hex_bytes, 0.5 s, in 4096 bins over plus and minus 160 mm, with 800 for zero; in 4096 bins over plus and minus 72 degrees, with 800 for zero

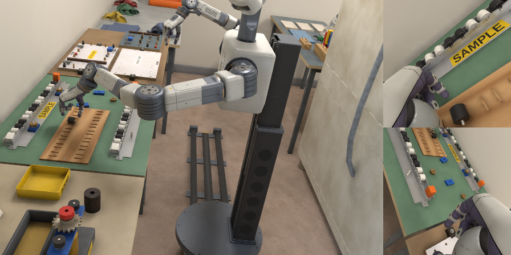R -35 588 1952, 0 100 0, -77 0 -63, 25, tips 15 19 124, 15 75 125, 6 43 74, -10 40 66, -21 39 59. L -401 766 1406, 0 100 0, 100 0 0, 32, tips 15 -14 124, 15 -79 125, 6 -44 74, -10 -40 66, -21 -39 60. Base. Camera 813, 6 48 88, 99 -12 0

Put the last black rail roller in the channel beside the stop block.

800800800800800800BE48008008008008008008008008008008008008008008007F48088BF8027F2800C7980279F80180286B801800800800800800800800800800800800800
